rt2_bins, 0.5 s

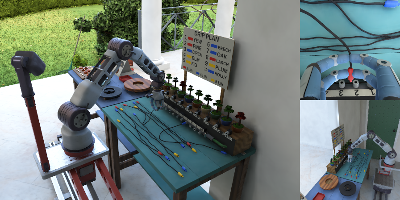R 399 -606 61, -1 -1 -100, 100 -6 -1, 0, tips 18 -8 131, 18 5 131, -18 12 130, -18 -10 130. Base. Camera -831 299 915, 73 -50 -46, -56 -83 0

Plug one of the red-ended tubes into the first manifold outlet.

0 169 106 107 128 128 126 255 128 128 128 128 128 128 128 128 128 128 128 128 128 128 128
